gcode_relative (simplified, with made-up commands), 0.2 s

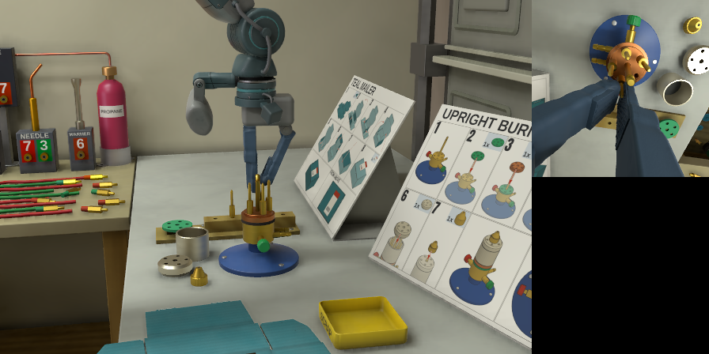R 648 -114 127, 0 0 -100, -87 49 0, 3. Base. Camera 97 -1012 427, 52 82 -26, 84 -54 -1

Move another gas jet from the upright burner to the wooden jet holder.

G91 G1 X0.7 Y0.2 Z2.6 A0.0 B0.0 C0.0 S0.0
